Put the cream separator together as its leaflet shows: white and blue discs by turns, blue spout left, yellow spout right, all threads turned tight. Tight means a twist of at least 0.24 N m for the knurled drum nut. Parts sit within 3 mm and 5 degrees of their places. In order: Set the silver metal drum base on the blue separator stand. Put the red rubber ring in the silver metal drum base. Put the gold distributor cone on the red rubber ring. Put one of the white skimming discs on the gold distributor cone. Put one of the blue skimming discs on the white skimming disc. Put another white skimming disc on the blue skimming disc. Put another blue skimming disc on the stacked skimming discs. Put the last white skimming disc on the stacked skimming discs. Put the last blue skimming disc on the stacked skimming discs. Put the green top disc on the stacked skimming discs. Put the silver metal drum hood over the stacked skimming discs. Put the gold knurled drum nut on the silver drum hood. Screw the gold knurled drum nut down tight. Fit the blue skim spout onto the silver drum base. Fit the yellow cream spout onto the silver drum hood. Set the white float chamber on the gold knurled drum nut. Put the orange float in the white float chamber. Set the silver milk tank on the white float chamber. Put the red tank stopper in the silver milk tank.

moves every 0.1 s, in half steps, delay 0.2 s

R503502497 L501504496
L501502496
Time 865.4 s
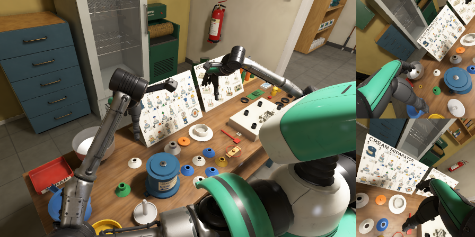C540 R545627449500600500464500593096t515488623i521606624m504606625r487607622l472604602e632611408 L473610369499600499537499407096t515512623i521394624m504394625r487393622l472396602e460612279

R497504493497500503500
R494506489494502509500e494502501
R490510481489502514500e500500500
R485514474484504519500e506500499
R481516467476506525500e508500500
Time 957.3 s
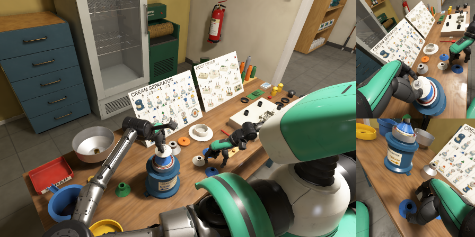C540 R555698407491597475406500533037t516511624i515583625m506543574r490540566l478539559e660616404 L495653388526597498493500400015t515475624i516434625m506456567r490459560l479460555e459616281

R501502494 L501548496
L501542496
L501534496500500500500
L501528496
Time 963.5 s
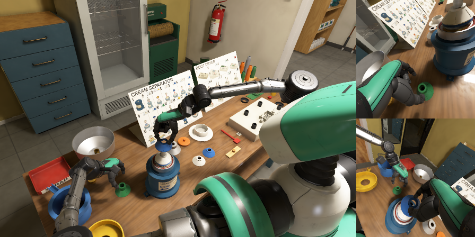C540 R497646390491597475406500533015t515525624i515567625m507544568r490541560l478540554e610592401 L453693378525597496484500401036t515489625i515418625m506457574r490460566l479461559e460620279

R501522496
R503518497
R503516497
R502516498
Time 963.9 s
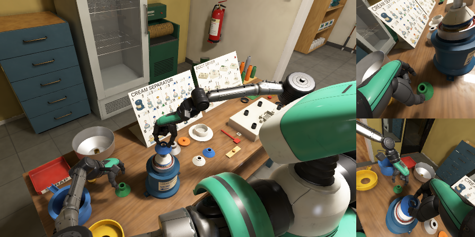C540 R497651390492596475406501533015t515525624i515567625m507544568r490541560l478540554e609594401 L453693378526597496484500401036t515489625i515418625m506457574r490460566l479461559e460620279

R501518496
R501514496
hold
hold
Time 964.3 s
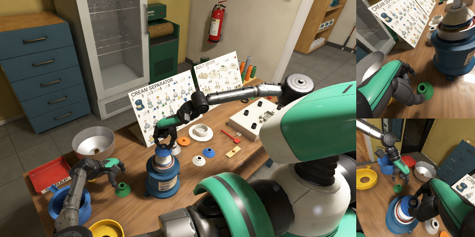C540 R496654390492596475406501533015t515525624i515567625m507544568r490541560l478540554e609596401 L453693378525597496484500401036t515489625i515418625m506457574r490460566l479461559e460620279

R503500497
hold
hold
R503524497
R503546497
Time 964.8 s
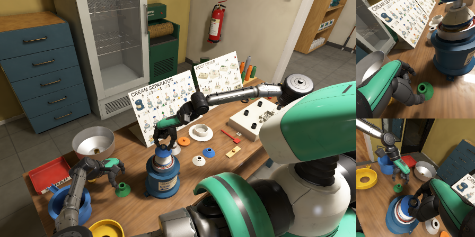C540 R497654390492596475406501533015t515525624i515567625m507544568r490541560l478540554e609596401 L453693378525597496484500401036t515489625i515418625m506457574r490460566l479461559e460620279

R503556497e487534503
R501544496e487528501
R501524496e494520501
hold
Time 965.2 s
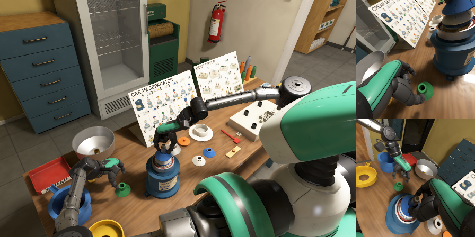C540 R497661390492596475406501533015t515525624i515567625m507544568r490541560l478540554e608599402 L453693378525597496484500401036t515489625i515418625m506457574r490460566l479461559e460620279

hold
hold
hold
R503502497t499502500i500498500
